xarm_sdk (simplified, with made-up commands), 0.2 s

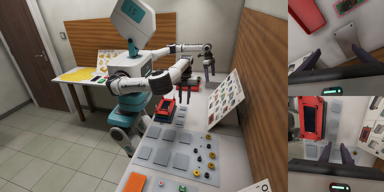R 391 -50 975, 0 0 -100, 100 0 0, 34. L 545 486 912, 20 -4 -98, 35 93 3, 122. Base. Camera 488 -897 1516, -34 80 -50, 93 34 -9
right.set_servo_cartesian([391.2, -49.8, 974.6, 180.0, -0.1, 90.1])
right.set_gripper_position(225)
left.set_servo_cartesian([544.5, 486.4, 911.5, 178.3, 11.6, 158.9])
left.set_gripper_position(808)
base.move(0.0, 0.0, 0.0)

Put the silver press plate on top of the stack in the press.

right.set_servo_cartesian([391.2, -49.8, 974.3, 180.1, -0.1, 90.1])
left.set_servo_cartesian([576.1, 517.2, 900.5, 179.0, 13.8, 171.2])
base.move(-0.1, 0.0, 0.0)
